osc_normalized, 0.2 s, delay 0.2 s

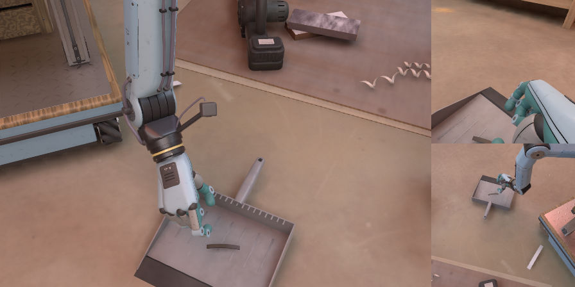R 691 365 103, 26 44 -86, 91 -42 6, 28, tips 16 16 107, 16 75 108, 6 44 74, -10 41 65, -22 40 59. Camera 1106 217 783, -64 24 -73, 35 94 0

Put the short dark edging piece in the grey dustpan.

[-0.023, -0.025, 0.033, 0.000, 0.000, 0.000, 0.42, 0.001, 0.007, -0.003, 0.000, 0.000, 0.000, 0.000, 0.000, 0.000, 0.000, -0.001, 0.007, 0.001, -0.006, 0.002]
